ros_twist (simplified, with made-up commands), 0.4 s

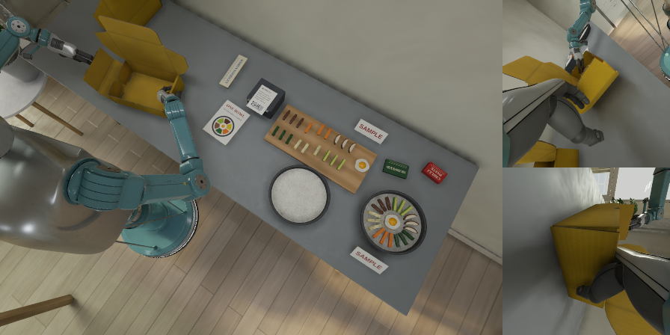R 535 -107 40, 76 0 -65, 2 100 3, 5, tips 13 33 124, 21 54 123, 3 53 126. L 526 277 114, 23 -13 -96, 1 99 -13, 60, tips 15 -9 125, 21 -84 125, 4 -84 125. Base. Camera 63 -655 1066, 24 12 -96, 31 -95 -5

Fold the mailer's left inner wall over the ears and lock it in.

right_twist: {linear: {x: 0.000, y: 0.000, z: 0.000}, angular: {x: 0.00, y: 0.00, z: 0.00}}
right_gripper: {position: 0.000}
right_thumb: {thumb_x: -0.002, thumb_y: -0.002, thumb_z: 0.000}
right_index: {index_x: 0.000, index_y: 0.000, index_z: 0.000}
right_middle: {middle_x: 0.001, middle_y: 0.000, middle_z: 0.000}
left_twist: {linear: {x: -0.001, y: -0.137, z: 0.028}, angular: {x: -0.04, y: -0.20, z: 0.03}}
left_gripper: {position: 0.060}
left_thumb: {thumb_x: 0.000, thumb_y: 0.000, thumb_z: 0.000}
left_index: {index_x: 0.000, index_y: 0.000, index_z: 0.000}
left_middle: {middle_x: -0.003, middle_y: 0.000, middle_z: 0.000}
cmd_vel: {linear: {x: 0.000, y: 0.000}, angular: {z: 0.000}}
